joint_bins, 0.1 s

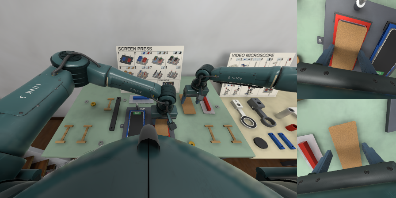R joints 90 47 -112 95 -92 69 -132, 478 -250 51, 0 0 -100, 0 100 0, 79. L joints 88 2 -108 98 -95 72 -83, 342 -66 53, 0 0 -100, 0 100 0, 63. Torso joints 379. Base. Head 0 50. Camera 106 0 522, 64 0 -77, 0 -100 0

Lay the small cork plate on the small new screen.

127 127 128 125 128 127 127 183 127 128 127 127 127 127 128 137 128 128 128 128 128 128
